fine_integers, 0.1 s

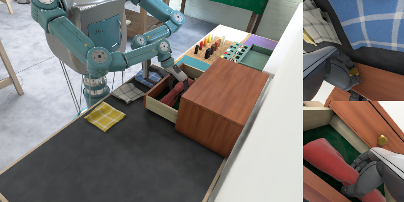R 560 60 50, 3 0 -100, 100 5 3, 51, tips 15 14 124, 21 80 126, 4 80 125. L 471 57 64, 93 26 -26, -5 78 62, 2, tips 16 -36 123, 20 -61 125, 5 -47 121. Base. Camera 926 -669 687, -43 61 -67, 78 62 6
56017,6010,4965,21513,22590,320,5094,1484,1373,12419,2130,7968,12562,376,7965,12546,47115,5716,6352,3968,18444,6804,220,1556,-3634,12261,2003,-6053,12530,455,-4655,12058,0,0,0

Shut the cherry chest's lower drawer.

56070,6095,4965,21513,22590,321,5091,1493,1384,12422,2122,8024,12565,377,7950,12472,47113,5705,6352,3950,18485,6777,0,2040,-6130,11163,1993,-3838,11568,470,-4525,12051,0,3,0
